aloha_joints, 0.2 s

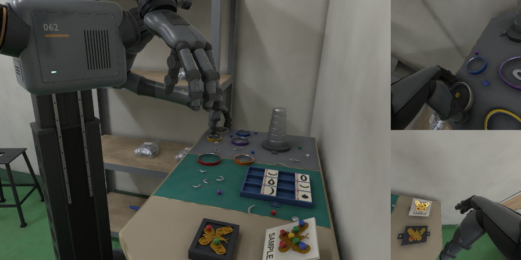R joints 88 44 -62 90 -117 86 -117, 586 18 333, 0 0 -100, 100 0 0, 96, tips 17 -13 122, 29 106 123, 6 107 125, -18 107 121. L joints -56 7 27 126 -4 -66 72, 92 582 17, -1 1 -100, 7 -100 -1, 71, tips 17 -3 124, 28 -90 125, 6 -91 125, -13 -42 57. Torso joints 736. Base. Camera 972 -285 440, -73 60 -33, 63 77 1
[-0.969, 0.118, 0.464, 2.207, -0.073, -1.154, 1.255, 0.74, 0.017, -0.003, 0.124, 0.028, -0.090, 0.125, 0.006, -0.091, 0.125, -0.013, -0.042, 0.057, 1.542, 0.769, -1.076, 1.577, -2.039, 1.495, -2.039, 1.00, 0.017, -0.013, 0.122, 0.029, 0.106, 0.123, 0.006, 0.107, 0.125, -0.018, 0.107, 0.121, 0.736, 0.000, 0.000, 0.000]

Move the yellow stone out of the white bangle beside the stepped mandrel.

[-0.975, 0.116, 0.469, 2.228, -0.075, -1.166, 1.253, 0.62, 0.017, -0.011, 0.125, 0.028, -0.087, 0.126, 0.006, -0.087, 0.125, -0.013, -0.041, 0.058, 1.541, 0.772, -1.075, 1.580, -2.038, 1.494, -2.039, 1.00, 0.017, -0.013, 0.122, 0.029, 0.106, 0.124, 0.006, 0.107, 0.125, -0.018, 0.107, 0.121, 0.736, 0.000, 0.000, 0.000]
